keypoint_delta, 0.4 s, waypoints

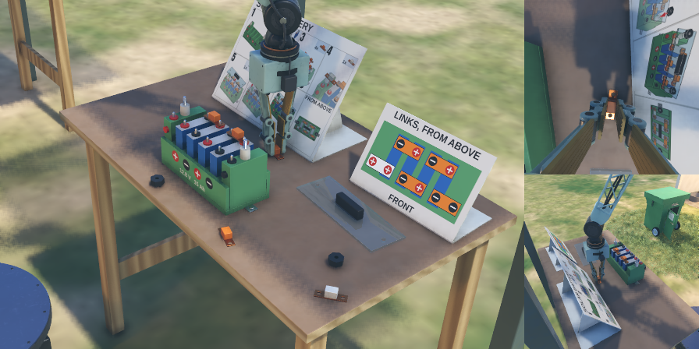R 63 958 1596, 0 100 -1, 89 0 45, 17. Base. Camera 1787, 2 55 84, 100 -3 0

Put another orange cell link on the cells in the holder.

R499498500516499507486499492 B500500500
